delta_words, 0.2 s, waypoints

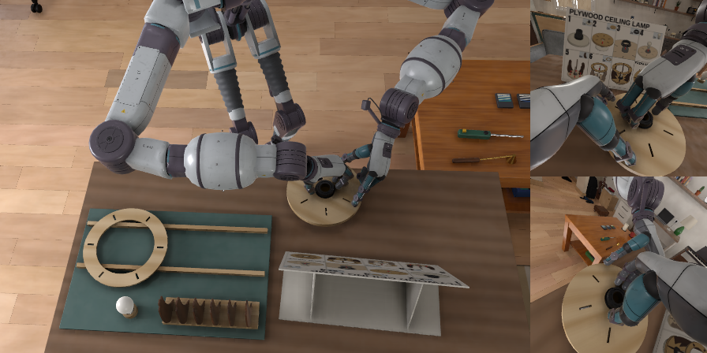R 117 1311 741, 0 100 -1, 94 0 35, 57, tips 21 19 153, 33 97 155, 9 97 155. L 189 1315 757, -63 77 -13, -20 0 98, 85, tips 22 13 152, 22 -130 153, 8 -54 93. Base. Camera 1394, -4 86 51, 100 4 0

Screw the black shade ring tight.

R right 1 near 1 tipaway 1 ccw 22 close 1t500500500i500500500m500500500 L right 0 open 1t500500500i500500500m500500500 B500500500
